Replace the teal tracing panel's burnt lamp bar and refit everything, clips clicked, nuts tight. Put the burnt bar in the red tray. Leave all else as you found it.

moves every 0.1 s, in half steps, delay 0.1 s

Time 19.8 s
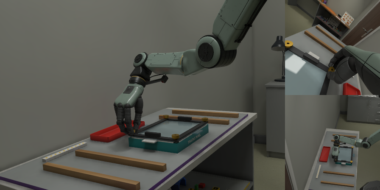C509 R487575536499600500446500416016t521539648i531573649m509575650r487551567e556507501

R501500504499436498500
R501500502499444498500
R501500502499468498500t499513496m499489495
R501500502499490498500
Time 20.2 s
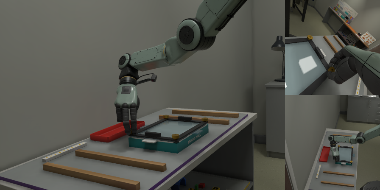C509 R487575536499600500491500400016t520539648i531573649m509575650r487551567e543493509

hold
hold
Rt499510497i499496499m500493497
R501502502500502500500t500503499i500499499m500498499
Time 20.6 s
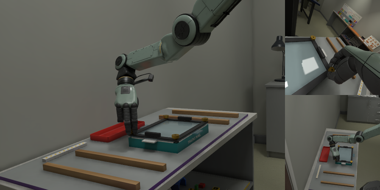C509 R487574536499600500496499400016t520539648i531573649m508575650r487551567e541491510

R501500502500504500500t500499500i500501500m500501500
R503500501500508500500
R503500501500520500500t500499500i500501500
R503498501500532500500i500501500m500500499
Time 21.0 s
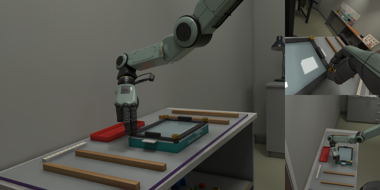C509 R487574536500600500491500400020t520537648i531574649m508577650r487551567e542492509

R503494501500546500500t500497500i500503500m500503500
R503492501500556500500t500495500i500505500m500505499r500498504
R502492499500564500500i500505500r500497507
R502490499500570500500m500502500r500498509
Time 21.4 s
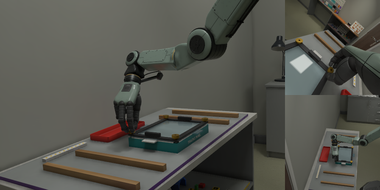C509 R487572536500600500455500411027t520533648i531578649m508581650r487550569e551502504

R501492497500572500500t500499501r500499507
R499498496501574502500t500499501r500500505
R496502495501576502500r500500503
R496504493500576500500r500500502
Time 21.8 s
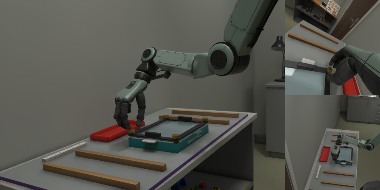C509 R488570537500600500414500448031t520531649i531581649m508582650r487548578e564514492

R494506494500574500500
R491506492502572499500
R493506492502570499500
R496506495502566499500
